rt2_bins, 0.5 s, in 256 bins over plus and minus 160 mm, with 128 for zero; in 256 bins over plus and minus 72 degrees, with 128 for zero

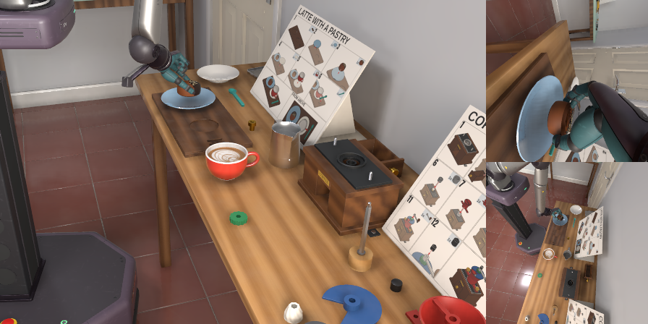R 440 141 846, 68 16 -72, -23 97 0, 58, tips 14 9 125, 24 82 126, 6 82 126, -10 42 60, -21 41 54. Base. Camera 463 -1392 1488, 8 86 -50, 100 -8 3

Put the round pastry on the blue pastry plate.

0 127 127 116 128 128 128 141 129 128 128 128 127 128 128 127 127 128 128 128 128 128 128 128 128 128
